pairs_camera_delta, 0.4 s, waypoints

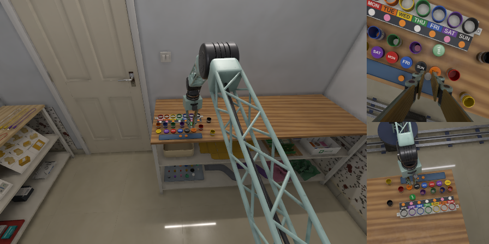R 60 22 1251, -1 79 62, 97 -15 21, 21. Camera 870, 0 -78 -62

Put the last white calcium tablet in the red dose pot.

position x=+72 y=-19 z=+20 rotation rx=+0.5 ry=+0.3 rz=-0.4 grip=-4
